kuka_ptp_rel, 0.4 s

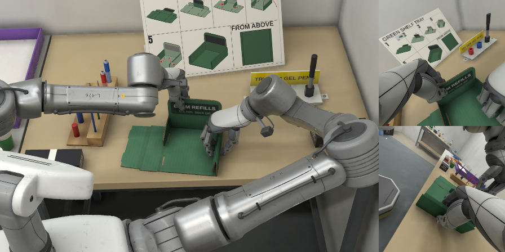R joints 34 112 -60 106 -25 51 88, 442 -442 21, 3 8 -100, 38 92 9, 10, tips 18 44 133, 26 70 136, 7 71 138, -12 70 133. L joints 110 2 -84 77 70 -58 86, 565 -372 94, -6 -18 -98, -89 45 -3, 0, tips 18 -45 133, 25 -58 136, 7 -57 134, -12 -56 131. Torso joints 559. Base. Camera -530 -152 1107, 70 -15 -70, -24 -97 -3

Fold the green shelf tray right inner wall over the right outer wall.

R: PTP_REL {A1 0.66, A2 -0.82, A3 1.48, A4 -0.31, A5 -5.11, A6 0.97, A7 4.87}
R: GRIP(0.4)
R: SET_index({index_x 1.1, index_y -0.7, index_z 0.0})
L: PTP_REL {A1 0.00, A2 -0.03, A3 0.00, A4 -0.05, A5 0.02, A6 0.01, A7 -0.04}
